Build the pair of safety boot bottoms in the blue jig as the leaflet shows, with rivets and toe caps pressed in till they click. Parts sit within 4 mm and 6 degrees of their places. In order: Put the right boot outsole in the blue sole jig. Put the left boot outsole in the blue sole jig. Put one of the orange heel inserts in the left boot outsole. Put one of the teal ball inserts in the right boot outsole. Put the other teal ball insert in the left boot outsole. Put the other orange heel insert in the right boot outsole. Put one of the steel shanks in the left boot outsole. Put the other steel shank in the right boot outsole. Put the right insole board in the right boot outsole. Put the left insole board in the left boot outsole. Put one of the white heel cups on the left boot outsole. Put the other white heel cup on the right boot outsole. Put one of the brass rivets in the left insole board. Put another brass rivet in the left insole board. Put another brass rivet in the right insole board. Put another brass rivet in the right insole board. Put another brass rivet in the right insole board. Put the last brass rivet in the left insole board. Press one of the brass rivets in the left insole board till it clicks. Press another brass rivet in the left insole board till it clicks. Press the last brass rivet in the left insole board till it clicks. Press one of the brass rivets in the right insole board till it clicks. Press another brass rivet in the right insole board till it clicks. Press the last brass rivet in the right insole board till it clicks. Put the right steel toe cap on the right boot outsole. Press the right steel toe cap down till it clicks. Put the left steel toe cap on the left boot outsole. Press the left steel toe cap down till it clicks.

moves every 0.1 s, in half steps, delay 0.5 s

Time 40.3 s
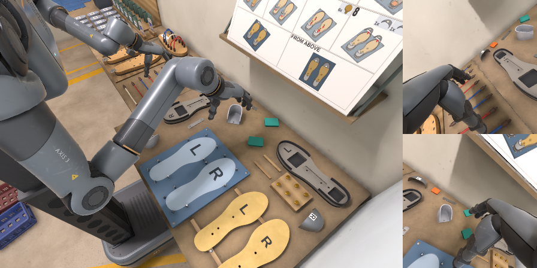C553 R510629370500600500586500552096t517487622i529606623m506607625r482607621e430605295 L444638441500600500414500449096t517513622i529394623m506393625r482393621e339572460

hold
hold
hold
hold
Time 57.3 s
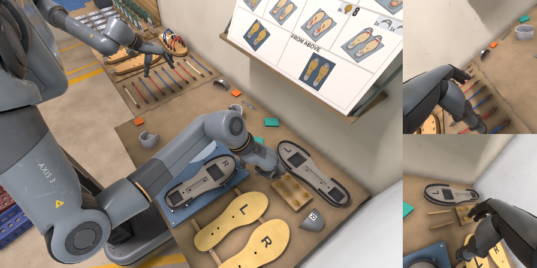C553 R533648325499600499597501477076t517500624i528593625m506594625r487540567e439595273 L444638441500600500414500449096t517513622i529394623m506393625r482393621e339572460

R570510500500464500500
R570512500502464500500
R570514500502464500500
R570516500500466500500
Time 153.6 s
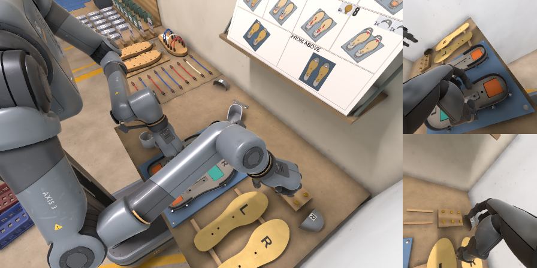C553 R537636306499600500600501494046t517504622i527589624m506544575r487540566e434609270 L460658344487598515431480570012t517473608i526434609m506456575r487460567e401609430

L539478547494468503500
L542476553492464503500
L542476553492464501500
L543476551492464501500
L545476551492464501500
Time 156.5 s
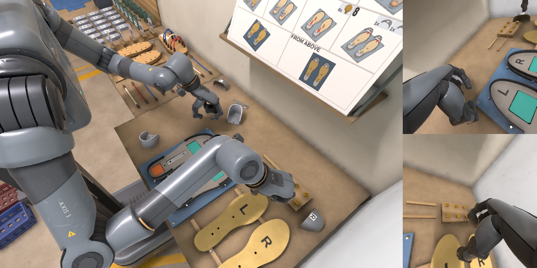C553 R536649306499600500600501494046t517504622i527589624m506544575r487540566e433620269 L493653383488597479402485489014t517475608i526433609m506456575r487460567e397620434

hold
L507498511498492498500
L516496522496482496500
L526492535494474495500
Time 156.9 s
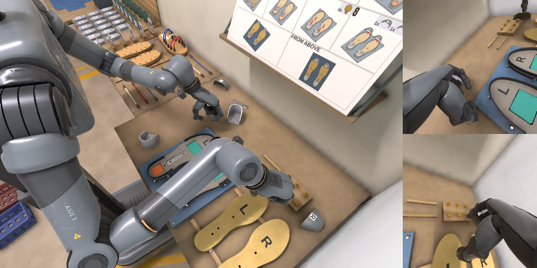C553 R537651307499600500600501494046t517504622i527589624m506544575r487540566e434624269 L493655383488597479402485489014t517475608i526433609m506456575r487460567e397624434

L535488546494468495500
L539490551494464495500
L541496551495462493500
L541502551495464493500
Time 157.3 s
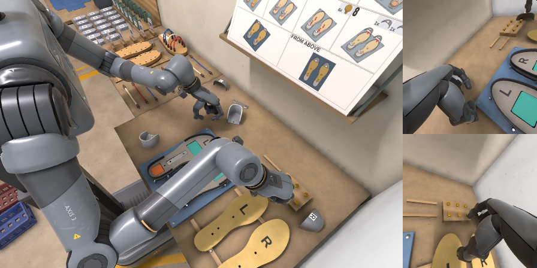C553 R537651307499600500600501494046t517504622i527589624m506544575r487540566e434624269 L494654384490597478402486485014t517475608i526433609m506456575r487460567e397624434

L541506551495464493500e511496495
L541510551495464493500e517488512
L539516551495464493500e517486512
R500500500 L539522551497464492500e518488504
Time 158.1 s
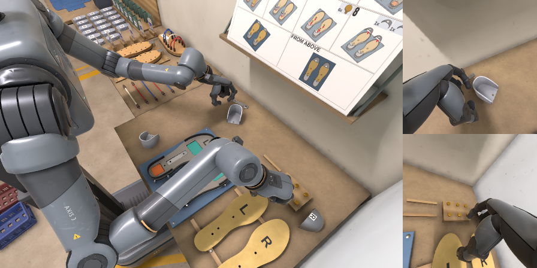C553 R536651307499600500600501494046t517504622i527589624m506544575r487540566e434624269 L511654405512594469422490439014t517475608i526433609m506456575r487460567e400623432

L519516524498482496500
L509508511498490498500
hold
hold
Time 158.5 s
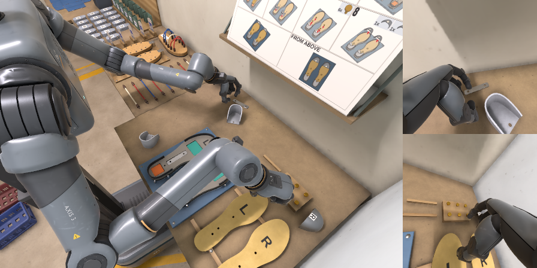C553 R536651306499600500600501494046t517504622i527589624m506544575r487540566e434624269 L521660416526592471441492420014t517475608i526433609m506456575r487460567e405620433

hold
L508506497
L519516492502500500500
L521526488502502500500
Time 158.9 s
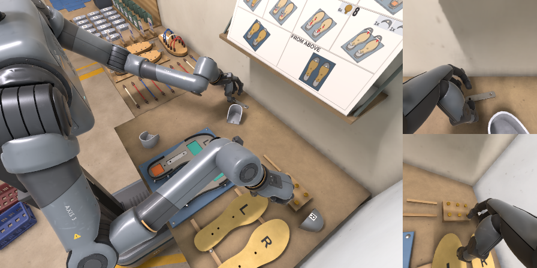C553 R536651306499600500600501494046t517504622i527589624m506544575r487540566e434624269 L525664420531591473450492414014t517475608i526433609m506456575r487460567e408618432

L519534490
L513532495
L504526498
L498514500
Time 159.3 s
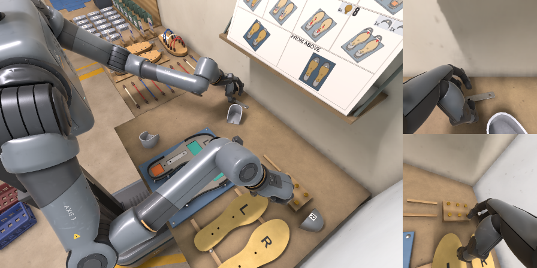C553 R536651307499600500600501494046t517504622i527589624m506544575r487540566e434624269 L526664420531591474450492414014t517475608i526433609m506456575r487460567e409618432

hold
hold
hold
Lt499496501i499504501
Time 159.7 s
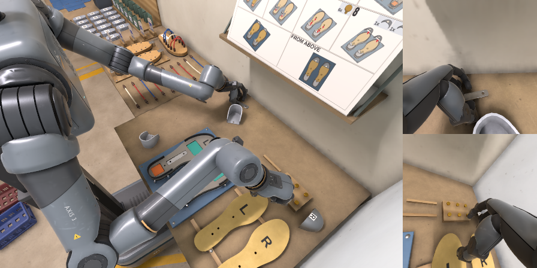C553 R537651306499600500600501494046t517504622i527589624m506544575r487540566e434624269 L530671418531592474449493414014t517475608i526433609m506456575r487460567e413617428

L498506502
Li500505500
L498506502t500497500i500505500
L498504504i500505500
Li500505500
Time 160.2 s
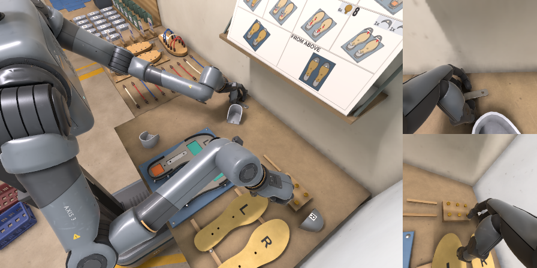C553 R536651306499600500600501494046t517504622i527589624m506544575r487540566e434624269 L530671418531591474449493414014t518475607i526433608m506456575r487460567e413617427

Lt499498500i499505500
Lt499497500i499505500
Lt499501500i500501499
Lt500499499i500502498m500500499r500500499
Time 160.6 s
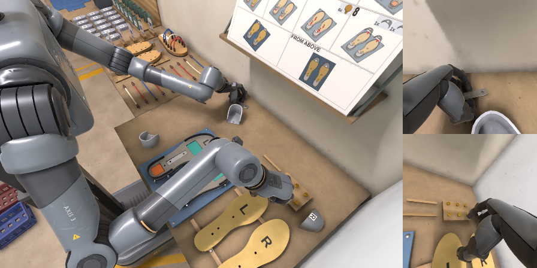C553 R536651306499600500600501494046t517504622i527589624m506544575r487540566e434624269 L529671418531591474449493414007t518471607i525439609m506456575r487460567e413617427

Lt500497498i500504497m500500497r500500497
Lt500497499i500503498
Lt500496499i500504498m500500497r500500497
Lm500500497r500500497
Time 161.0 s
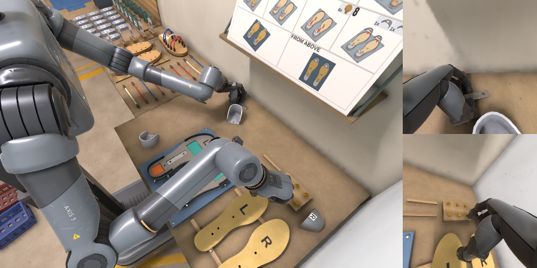C553 R536651306499600500600501494046t517504622i527589624m506544575r487540566e434624269 L529671418531591474449493414003t518469608i525443610m506456575r487460567e413617427

Lm500500497r500500497
hold
Lm500500497r500500497
L498498502
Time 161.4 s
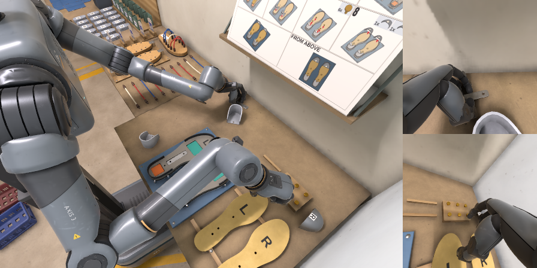C553 R536651306499600500600501494046t517504622i527589624m506544575r487540566e434624269 L529671418531591474449493414004t518470607i525443609m506456572r487460564e413617427

L498486502
L500462498t500497499m500500498r500499499
L499436494500502500500t501498500i500503499m500500499r500498500e500492520
L492426481500512500500m500500501r500499501e498482540
L482432460500524500500m500500502r500500502e491486541
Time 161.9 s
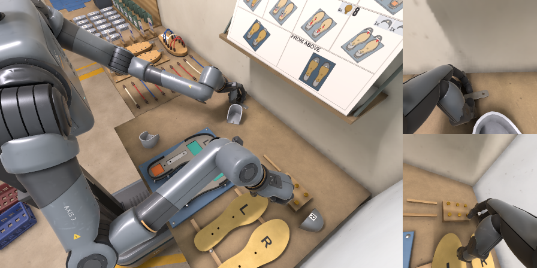C553 R536651306499600500600501494046t517504622i527589624m506544575r487540566e434624269 L529671418531591474449493414004t518470607i525443609m506456568r487460560e413617427

L476450445500530500500t500497499i500502499m500500502e487496529
L471472438500534502500e484502518
L471484436500536502500t501495498i500504498e484502514
L471488436498536500500t501495498m500500499r500500499
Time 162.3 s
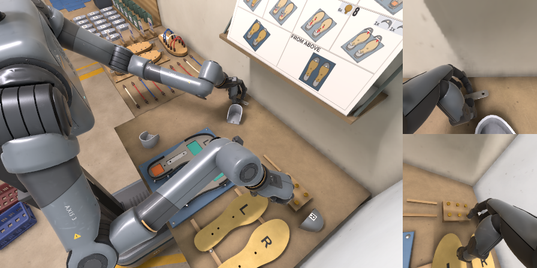C553 R537651307499600500600501494046t517504622i527589624m506544575r487540566e434624269 L529664418531591474449493414004t517470607i525443609m506456566r487459559e413616430

L471490434498536500500t501496499i500503499
L471492436500536500500m500500501r500499500
L471494434500536500500m500500501r500500501
L473496435498536502500
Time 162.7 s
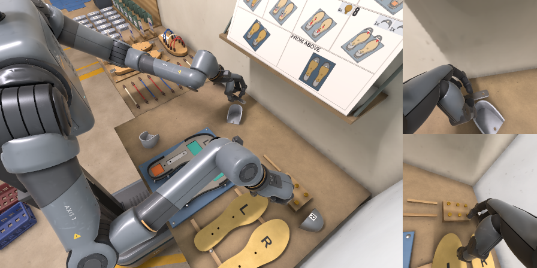C553 R536651307499600500600501494046t517504622i527589624m506544575r487540566e434624269 L524653407524592468432493427004t517470608i525444609m506456568r487459560e410615436

L473496435498536502500
L471496436500536500500e507490507
L471498436500536500500
L471500436500536500500
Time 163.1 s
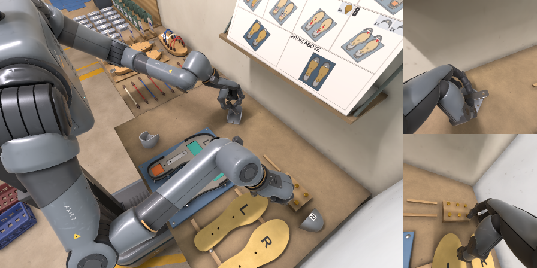C553 R536651307499600500600501494046t517504622i527589624m506544575r487540566e434624269 L518651394516592463417493445003t517470608i525443610m506456567r487459560e408615438

L471502434498536500500
L473502435498536500500
L473504435500534502500
L471504432500534502500
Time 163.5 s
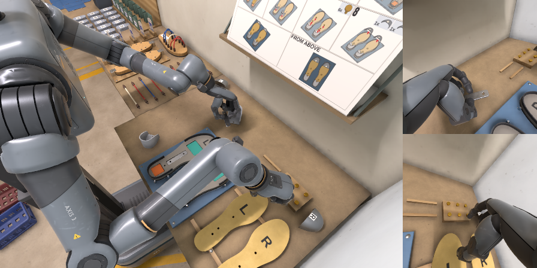C553 R537651306499600500600501494046t517504622i527589624m506544575r487540566e434624269 L510650378504592460404492473003t518469608i525443610m506456568r487459561e408614439

L471508434500536500500
L471508434500536500500
L471510434500536500500e526486483
L471510434498536500500e529484479
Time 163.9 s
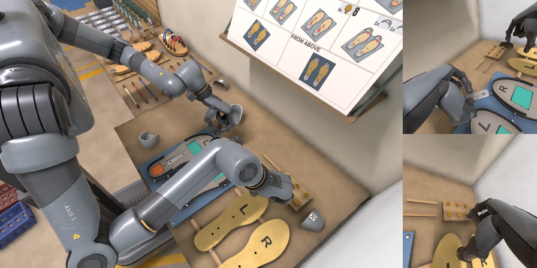C553 R536651306499600500600501494046t517504622i527589624m506544575r487540566e434624269 L505650365494592460400492497003t518469608i525443610m506456568r487459561e411613438

L471512434498534500500
L471512432500534500500i500504498
L471514432500536500500
L471514434500534500500
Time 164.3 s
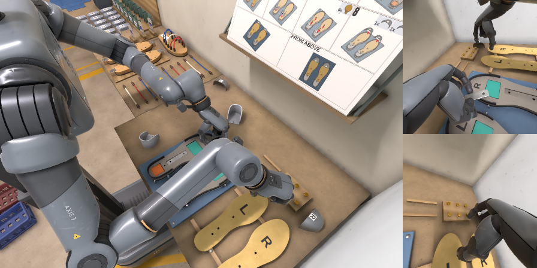C553 R536651306499600500600501494046t517504622i527589624m506544575r487540566e434624269 L497652349482592464404492527003t518469608i525443610m506456568r487459561e415611435

L476510445500528500500t501496498
L482508462500522500500t501495498i500505498m500500499r500500499
L488504479500512500500t501496498
L495500491i500504498
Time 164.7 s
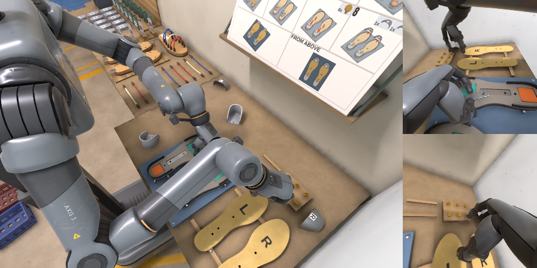C553 R536651307499600500600501494046t517504622i527589624m506544575r487540566e434624269 L490655334473592470415492551003t518469608i525443610m506456568r487459561e421608429

hold
Lm500500501r500500501
hold
L502504498500504500500
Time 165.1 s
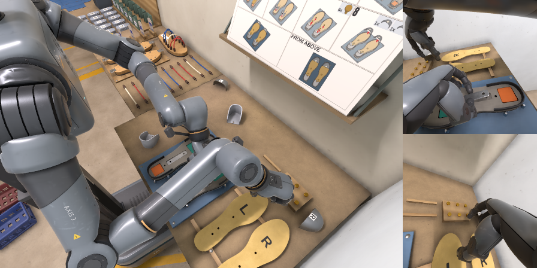C553 R537651306499600500600501494046t517504622i527589624m506544575r487540566e434624269 L485658323468592477427491568003t518469608i525443610m506456568r487459561e426606420

L502510496500508500500e513488495
L502518496500508500500e517480496
L502524496500506500500e517478496
L502524498e515480496
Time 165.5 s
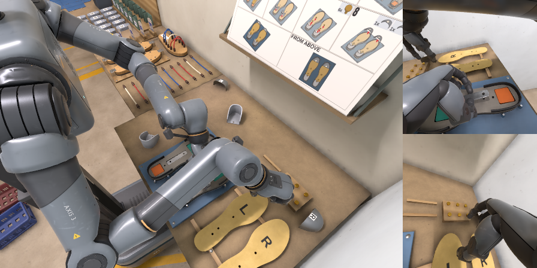C553 R536651307499600500600501494046t517504622i527589624m506544575r487540566e434624269 L484658322467592478429491570003t518469608i525444610m506456568r487459560e426606420

L500516500e510486499
L500508500e506492501
hold
hold
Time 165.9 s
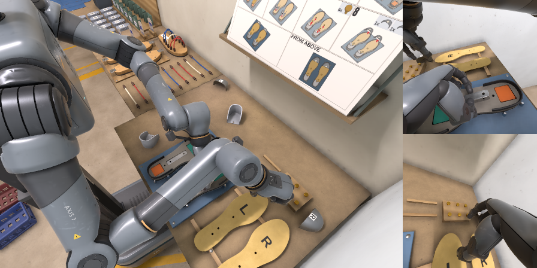C553 R537651306499600500600501494046t517504622i527589624m506544575r487540566e434624269 L485661321466592479433491573003t518469608i525444610m506456568r487459561e429604419

L500500502
hold
hold
Le504492502
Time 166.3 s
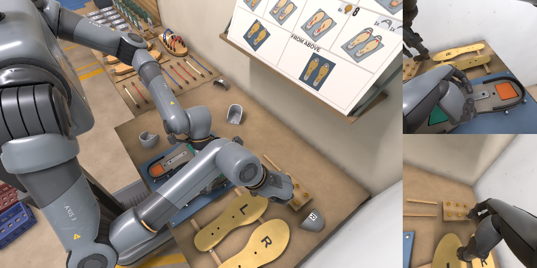C553 R536651306499600500600501494046t517504622i527589624m506544575r487540566e434624269 L485664321465592479433491574003t518470608i525444610m506456568r487459561e431600418

L498498500500498500500
hold
hold
L500500500
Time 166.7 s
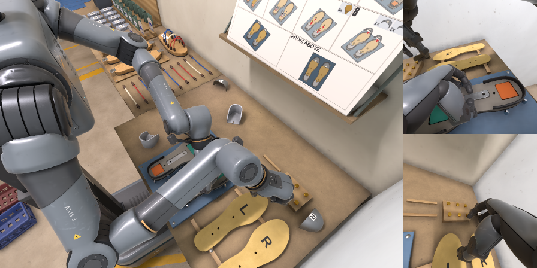C553 R537651306499600500600501494046t517504622i527589624m506544575r487540566e434624269 L485664321466592480433491574003t518470608i525444610m506456568r487459561e431600418

hold
Lt501498499i500502499
Lt499500500i500501500
Lt500501500i500499500
Lt500502500i500498500
Lt500503500i500495500m500500501r500500501
Lt500507501i501490499m500500503r500501503
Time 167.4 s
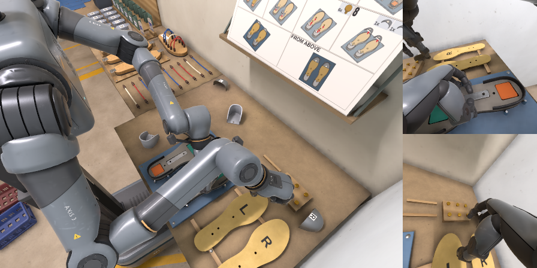C553 R536651306499600500600501494046t517504622i527589624m506544575r487540566e434624269 L485664321466592479432491573003t518470608i525444610m506456568r487459561e431599419

Lt500504500i501492499m500500505r500501504
Lt500501499r500501504
Lt500498499m500500503r500500503
Lm500500502
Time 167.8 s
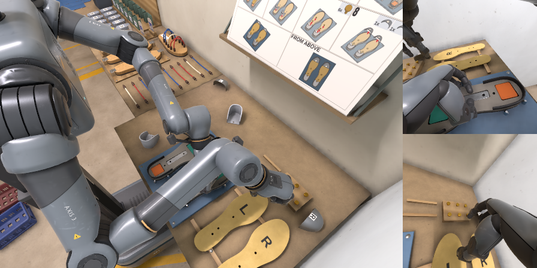C553 R536651306499600500600501494046t517504622i527589624m506544575r487540566e434624269 L485664321466592479432491573004t517470608i525443610m506456568r487459561e431600419

hold
hold
Ri500501500m500500501
Rt500496501i500505501m500501512
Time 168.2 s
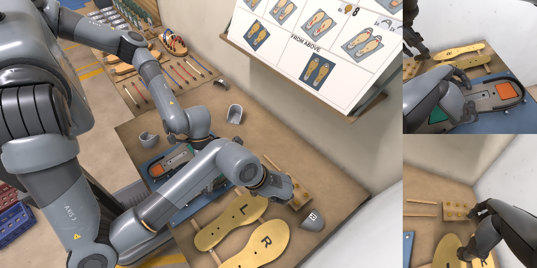C553 R536651306499600500600501494046t517504622i527589624m506544575r487540566e434624269 L485664321466592479432491573014t517475608i526434609m506456572r487460564e431599419

Rt500490501i501510501m500515534
Rt500486500i501514499m500538545
Rt501488499i501508499m500558535
Ri501506499m500544516
Rm500526502
Rm500512499
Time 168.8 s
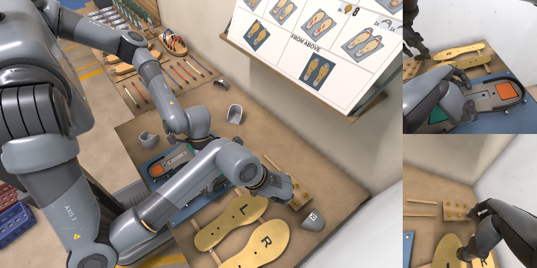C553 R536651306499600500600501494050t516501623i528593625m506543582r487540566e434624269 L485664321466592479432491573012t517474607i526434609m506456575r487460566e431599419

hold
R497498494500504500500t500505502i500495501m500492500 L500494502
R492496485500510500500t500510502i499490501m500488500 L500482504
R485492472500520500500t500511501i499490500m500488500 L504476521502500496500
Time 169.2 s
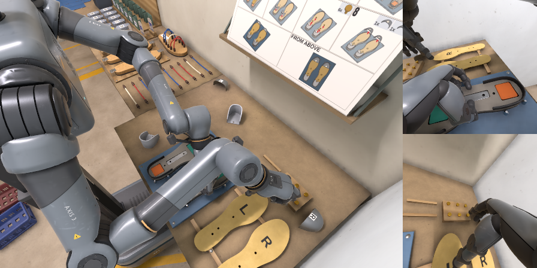C553 R536651306499600500600501494096t517488622i529605624m506598625r487540566e434624269 L485664321466592479432491573012t517474607i526434609m506456575r487460566e431599419

R476486459500528500500t500511501i499493499m500495500 L509474547505498494500e499480544
R471486450500534500500i500500499m500495500 L514478574505498492500e493478562
R472490449498536500500i500498500 L516486590505498491500e484482567
R474496449498536500500t499497499i500500499m500499500 L517492597507496489500
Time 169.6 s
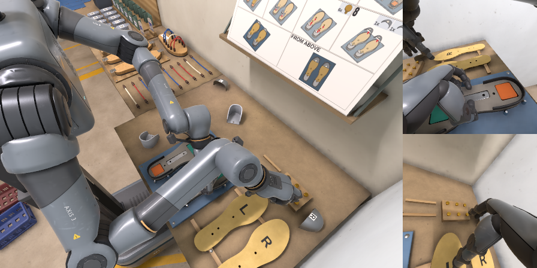C553 R536651305499600500600501492094t517489623i528600625m506601625r487540566e433624269 L485663321466592479432491573012t517474607i526434609m506456575r487460566e431599419

R474500447500534500500t499499500i500496500m500497500r500500499 L517492597509496489500
R472506447500534500500t500499499i500499500m500499500r500500501 L518492595509498489500
R472510447498536500500t500501499 L518492595507498489500
R474516449498536502500t500501499m500501500r500500501 L518494595507496489500
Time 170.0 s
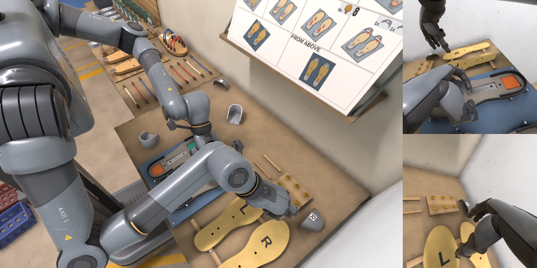C553 R532648298499600501596501474073t517502625i528592625m506593625r487540566e428625270 L487658330470593481431492572012t517474607i526434609m506456575r487460566e431596428

R474524449500534502500i500499500m500499500 L517494597509496489500
R474528449500534500500t500502500i500500499m500501500 L517494597509496489500
R474530449500534500500i500501500e479502508 L518492595509496491500e473474543
R477528455498530500500i500501500m500501500 L517492597509496491500e473472539
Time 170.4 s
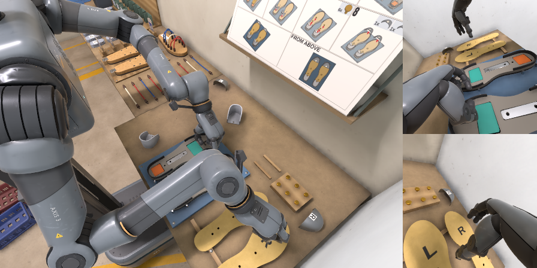C553 R525649284500600500584500446071t517501624i527590625m506589625r487540567e422626271 L492656354480597487429495570012t517474607i526434609m506456575r487460566e426592442

R483522468498522500500 L519492597509498489500
R490512481500512500500 L519494597509498489500
R495504493 L517494597509496489500
L517494597509496489500
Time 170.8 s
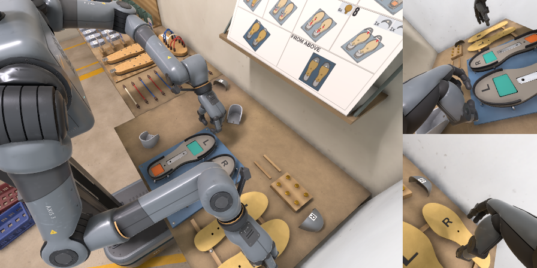C553 R519654273500600500567501426070t517503623i527589624m506590625r487540567e417627274 L496655376489599493426497567012t517474607i526434609m506456575r487460566e419589453

L517492597509496489500
L517492597509496491500
L517494597509496491500
L520494595509498489500e482480516
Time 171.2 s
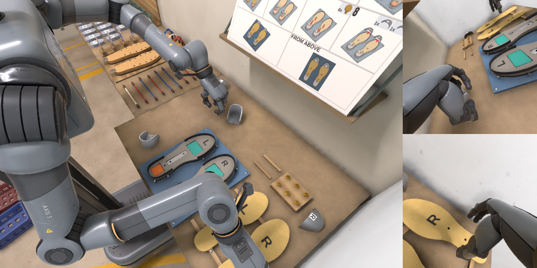C553 R516658267500600500556500417070t517503624i528590625m506590625r487540567e414628275 L500653395496600498425498566012t517474607i526434609m506456575r487460566e412584461

L518494595509498489500
L518492593509496489500
L516492586509496491500
L513494568507498493500
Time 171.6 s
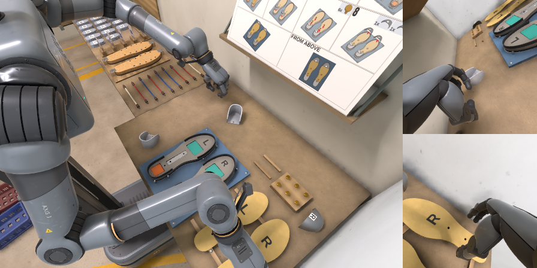C553 R515658267500600500556500417070t517503624i528590625m506590625r487540567e414628275 L504652416504600505423500563012t517474607i526434609m506456575r487460566e406580467

L509496545505498494500
L503500525
L501500508
hold
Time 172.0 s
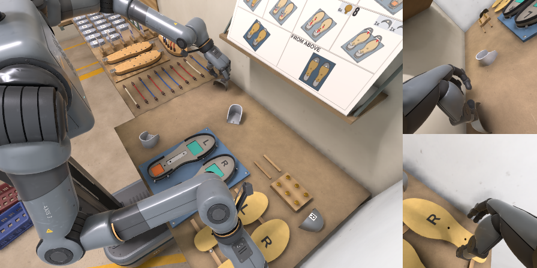C553 R516658267500600500556500417070t517503624i528590625m506590625r487540567e414628275 L509650439513598513421502561012t517474607i526434609m506456575r487460566e402577470

hold
hold
R506506503
R511514505500502500500
